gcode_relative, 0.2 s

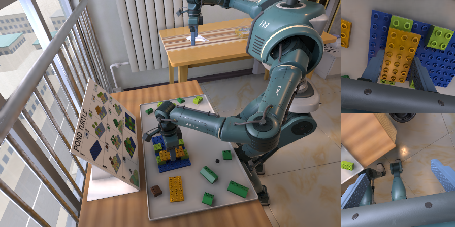R 420 -220 255, 0 0 -100, 0 -100 0, 110. L 443 417 42, 0 0 -100, 42 -91 0, 47. Base. Camera 286 943 700, 20 -74 -64, -98 -19 -8

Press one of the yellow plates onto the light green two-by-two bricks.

T2 G91 G1 X0.0 Y0.0 Z0.0 A0.2 B0.2 C0.0 S68.7
